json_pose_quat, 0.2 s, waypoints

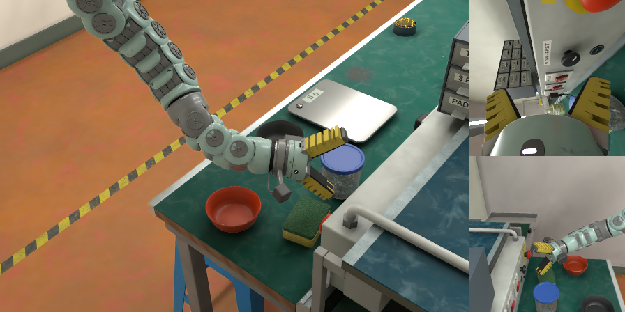R 479 379 897, 31 94 -12, 4 -14 -99, 87. Camera 1172 78 1586, -74 12 -66, 21 98 -7
{"arm": {"position": [0.479, 0.379, 0.897], "rotation": [0.648, -0.745, 0.088, -0.133], "gripper": 0.087}}

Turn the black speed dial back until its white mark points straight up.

{"arm": {"position": [0.479, 0.379, 0.881]}}
